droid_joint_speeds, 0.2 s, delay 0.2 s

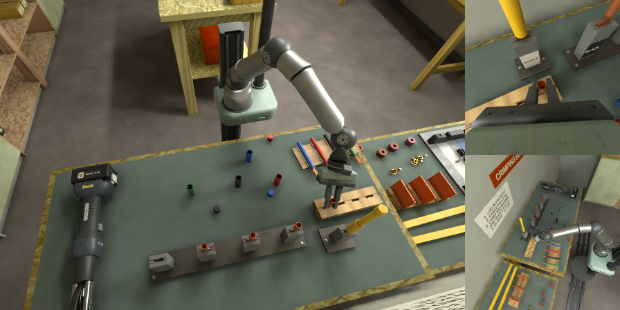R joints -17 34 4 77 -47 41 67, 749 155 1167, 67 -22 -71, -31 -95 0, 15. Torso joints 577. Base. Camera 959 -232 1938, -51 12 -85, 21 98 1

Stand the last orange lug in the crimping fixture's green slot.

[0.18, -0.13, 0.07, -0.06, 0.16, 0.08, -0.30, 1.00, 0.000, 0.000, 0.000, 0.00]
